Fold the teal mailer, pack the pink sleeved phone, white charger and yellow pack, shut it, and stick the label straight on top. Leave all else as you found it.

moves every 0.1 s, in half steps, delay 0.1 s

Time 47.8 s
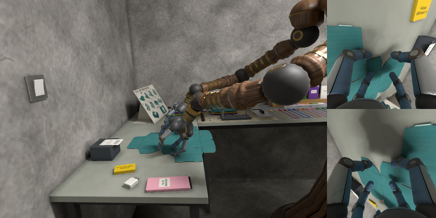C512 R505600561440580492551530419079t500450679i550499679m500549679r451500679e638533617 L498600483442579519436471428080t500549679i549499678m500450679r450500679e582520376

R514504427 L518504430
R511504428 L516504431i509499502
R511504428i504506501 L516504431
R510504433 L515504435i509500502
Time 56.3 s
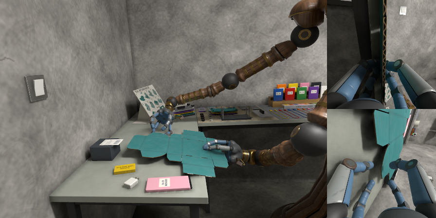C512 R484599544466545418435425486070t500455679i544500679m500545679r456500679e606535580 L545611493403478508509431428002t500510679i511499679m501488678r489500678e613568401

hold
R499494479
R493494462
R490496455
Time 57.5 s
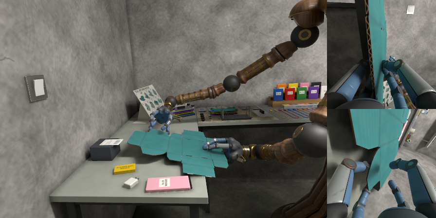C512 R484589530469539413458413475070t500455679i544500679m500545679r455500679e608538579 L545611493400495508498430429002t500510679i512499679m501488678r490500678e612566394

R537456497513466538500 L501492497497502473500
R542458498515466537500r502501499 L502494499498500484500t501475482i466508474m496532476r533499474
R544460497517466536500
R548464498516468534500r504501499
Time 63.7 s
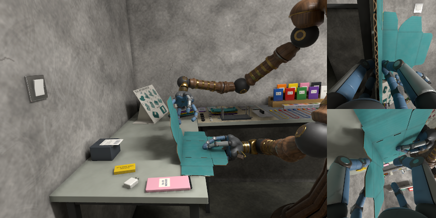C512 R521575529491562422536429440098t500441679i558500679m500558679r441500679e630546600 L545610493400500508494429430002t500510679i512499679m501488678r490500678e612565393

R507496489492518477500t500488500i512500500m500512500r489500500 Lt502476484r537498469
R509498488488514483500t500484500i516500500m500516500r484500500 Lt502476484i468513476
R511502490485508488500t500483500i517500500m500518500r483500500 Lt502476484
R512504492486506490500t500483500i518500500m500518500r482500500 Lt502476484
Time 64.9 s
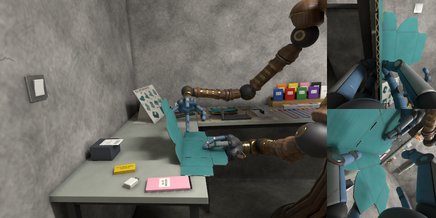C512 R527577525489540409500408460155t500413679i587500679m500587679r412500679e639558594 L545610493400500508494429430002t500510679i512499679m501488678r490500678e611565393

R509516497487500500500 Lt502476484i469513476
R508516497489500500500 Lt502476484
R506516498493500498500 Lt502476484
R504516499 Lt502476484
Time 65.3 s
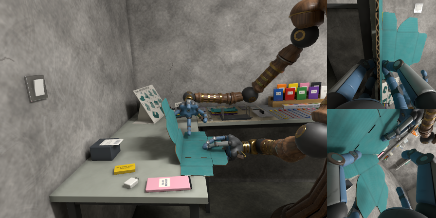C512 R528581524488530405500405469155t500413679i587500679m500587679r412500679e641562591 L545610493400500508494429430002t500510679i512499679m501488678r490500678e611565393

R501518497499502498500 Lt502476484r538498467
R501516497 Lt502476484i469513477
R501514497 Lt502476484m490526482
R501512497 Lt502476484
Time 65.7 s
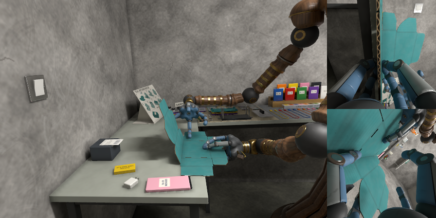C512 R528585524488529405498404471155t500413679i587500679m500587679r412500679e642563589 L545610493400500509494429430002t500510679i512499679m501488678r490500678e611565393

R501512497 Lt502476484i469514477
R504508499 Lt502476484
R503504497t500497500 Lt502476484
Rt500495500 Lt502476484r539498466
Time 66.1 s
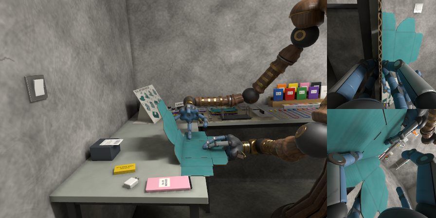C512 R528587525488529405498404471151t500416679i587500679m500587679r412500679e642563589 L545610493400500508494429430002t500510679i512500679m500488678r490501678e611565393

Rt500494500 Lt502476484
Rt500493500 Lt502478486i470509479m496524484r536498470
Rt500492499 Lt501490495i487504493m496511494r518499489
R501504497t500491499 Lt500501500i500501500m499500500r499500500
R501508497 Li501500500m500499500
R503508497t500490499 Lt500501499i501500499m499499499r499500499
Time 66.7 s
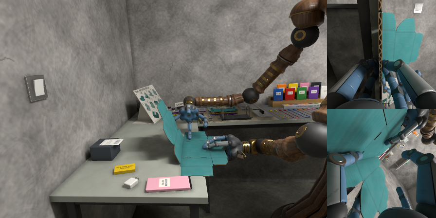C512 R528587525488530405498405470151t500417679i587500679m500587679r412500679e641563589 L545610493400500508494429430006t500512680i513499680m501487679r488501679e612565393

R502508495t500488499 L506498500t500501499i501501499m499498499r499500499
R502510495t500486498 L515498499t500503499i503501499m499496499r497500499
R502510495t500485498 L525498500t500511499i510501499m499490500r491499500
R502510495t500483498 L532496501t500517499i517501499m499485500r485499501
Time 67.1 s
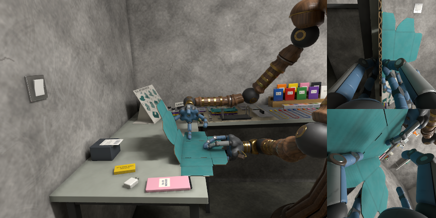C512 R528588525488530405498405470148t500419679i587500679m500587679r412500679e642563588 L547610493400500508494429430012t500515679i516499679m501484678r486501677e612566393

R502510495t500481498 L535496502t500517500i518501500m499483501r482499501
Rt500479497 L536496504500500500500t500516500i517500501m500482501r481500501
R502512495t500478497 L535494509499502498500t500515501i516500501m500482501r481500501
Rt500477496 L536490513501502496500m500489501r487500501
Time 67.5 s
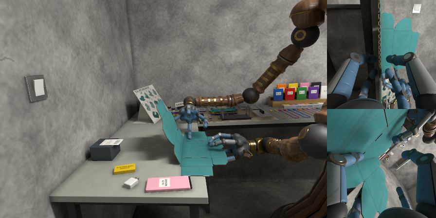C512 R528588525488530405498405470148t500420679i587500679m500587679r412500679e641563588 L555609494400501509493429430054t500537678i536500678m500463679r465500678e614567393

R502514495t500475496 L535488515501502496500t500505500
Rt500473496 L535488520501502496500m500499500r498500500
R502514495t500472496 L533488520498502494500
R502516495t500470495 L533488520498504494500
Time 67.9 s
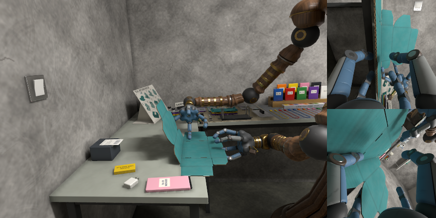C512 R528588525488530405498405470148t500420679i587500679m500587679r412500679e641563588 L563607498401505511489430430069t500544679i545500679m500456679r455500679e616568395

Rt500469495 L524490513
Rt500467494
Rt500466494
Rt500465493
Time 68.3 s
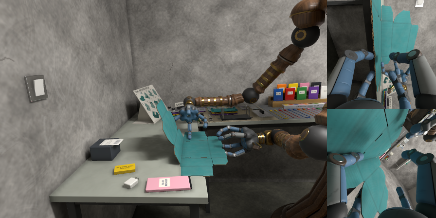C512 R528588525488530405498405470148t500420679i587500679m500587679r412500679e641563588 L567606500401507512487429431069t500544679i545500679m500456679r455500679e616569395

Rt500463492
Rt500462492 L500488500501500497500
Rt500461491 L500474500501500496500
Rt500460491 L494462500500500494500
Rt500460490 L487454500499500490500
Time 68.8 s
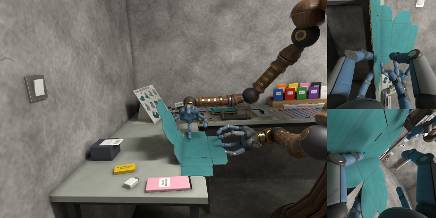C512 R528588525488530405498405470149t500418679i587500679m500587679r412499679e641563588 L567602500401509512485430431070t500544679i546500679m501455679r455500679e615568394

Rt500459490 L475452500498500482500i499501500
Rt500459489r500501499 L461452503497500473500m497503499
Rt500458489 L448458504498498469500m496503499
L441468506497500467500i498501500m495503499
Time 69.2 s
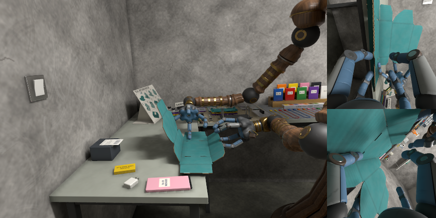C512 R528588524488530405498405470150t500417679i587500679m500587679r412500679e641563588 L561593501404526512473432432072t500544679i546499679m503453679r455500679e612565391

Rr501501500 L438480505496500465500i498501500m495503499
L440490504496500465500i498501500m495503500
Rt500458489 L449498505498500469500
L457504505497500473500
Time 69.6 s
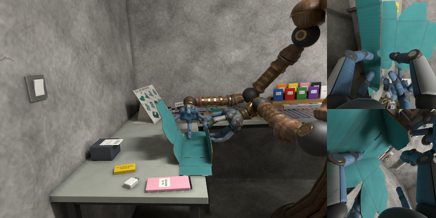C512 R528587524488530405498405470151t500417679i587500679m500587679r412500678e641563588 L551591502413548511457438434070t500544679i545500679m500455678r455500679e609563391

R509522497500496506500 L472504504498500482500
R518524496501494515500r501500501 L485502501
R521524495501494521500t500457489e517514494
R524526496502492523500t500456489 Lm497500501
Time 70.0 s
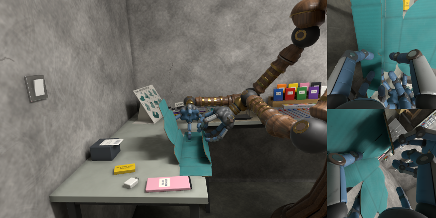C512 R530588524488530405507405469150t500417679i587500679m500587679r412500679e644564588 L545592503421561510449444435068t500544679i544501679m499456678r455500679e607561393

R524528496501492521500t500460490 Lm498500501
R522530496500492519500t500488498i496500500m500496500r505500500 Li500499500
R518530496500494513500t500497500i492500501m500492501r509500501 Li501499500m498499501
Rt500497500i493500500
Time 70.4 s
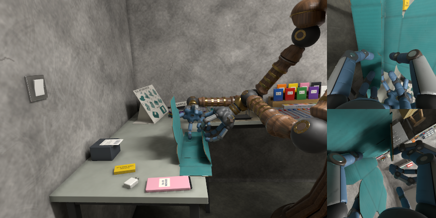C512 R534589524487530406525409467144t500422679i585500679m500585679r413500679e648567587 L545592503421560510449444435068t500544679i544500679m499457679r455500679e607561393

Rt500493500m500495500r506500500 Lm499498501
Rt500491500
Rt500491500 Lm499497501
Rt500492500i498500499m500498499r504500499
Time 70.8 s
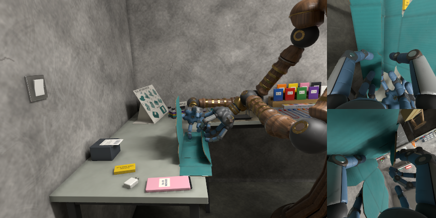C512 R534591525487530406527409467131t500428679i579500679m500579680r419500679e648567587 L545592503421560510449444435068t500544679i545500679m500457679r455500679e607561393

Rt500496500i495500499m500496499r506500499 Lm499497500
Rt500497500i495500500m500495500r507500500
Rm500497500 Lm499497500
Rt500496500i499500500r503500500 Lm499497501
